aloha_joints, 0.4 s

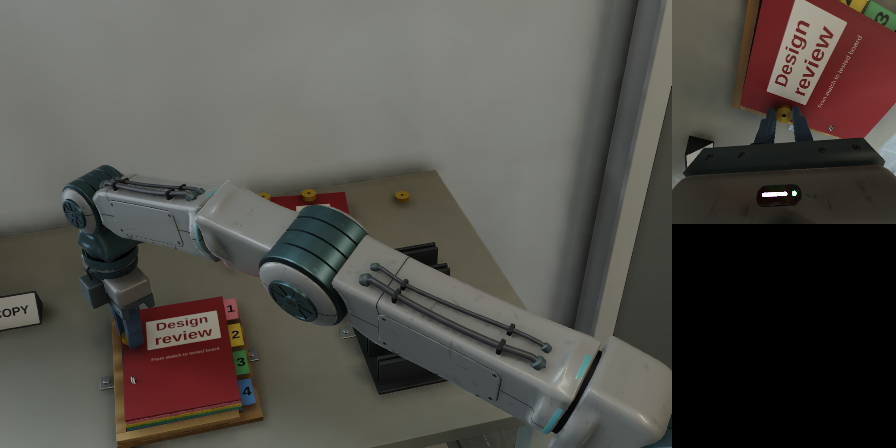R joints 26 75 -16 31 16 75 103, 689 -358 51, 0 0 -100, -68 73 0, 23. Torso joints 469. Base. Camera 319 469 848, 7 -81 -59, -100 -8 -2
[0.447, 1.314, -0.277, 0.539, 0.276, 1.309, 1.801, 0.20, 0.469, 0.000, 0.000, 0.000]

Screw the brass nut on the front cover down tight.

[0.444, 1.310, -0.281, 0.549, 0.279, 1.304, 1.828, 0.41, 0.469, 0.000, 0.000, 0.000]
